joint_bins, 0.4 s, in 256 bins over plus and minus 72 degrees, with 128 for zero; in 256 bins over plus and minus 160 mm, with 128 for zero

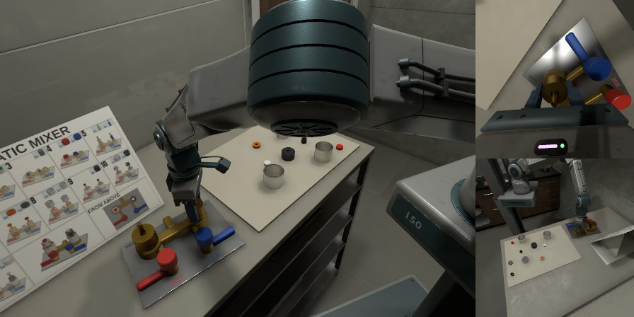R joints 6 68 -48 86 60 54 127, 533 -336 59, 1 0 -100, 35 94 0, 45. Torso joints 606. Base. Camera 542 141 571, -21 -76 -62, -94 32 -8

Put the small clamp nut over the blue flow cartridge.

130 127 131 128 125 126 103 136 128 128 128 128
